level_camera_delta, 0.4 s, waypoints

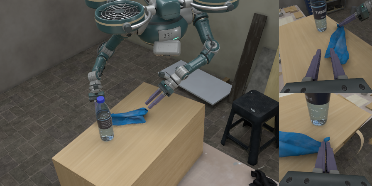R -297 1146 1348, 9 65 -76, -99 0 -12, 2. L -34 1071 1345, -76 56 -33, -40 0 92, 26. Camera 1549, -5 59 80, 100 8 0

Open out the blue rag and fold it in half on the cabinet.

R500501500500500500502 L500528500
